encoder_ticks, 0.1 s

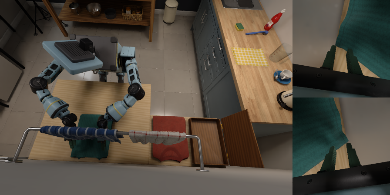R joints 138 16 -118 77 60 -50 -11, 748 -98 73, 74 1 -67, 67 2 74, 26. L joints 137 20 -117 79 59 -51 -12, 749 126 73, 74 1 -68, -68 -1 -74, 26. Torso joints 318. Base. Camera 815 402 1131, -42 1 -91, -5 100 4
3617,2235,707,2925,2734,1476,1919,26,3610,2278,721,2946,2718,1465,1915,26,318,0,0,2048

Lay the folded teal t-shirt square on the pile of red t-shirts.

3640,2273,713,3041,2707,1428,1980,29,3633,2314,726,3060,2695,1411,1971,26,318,0,0,2048
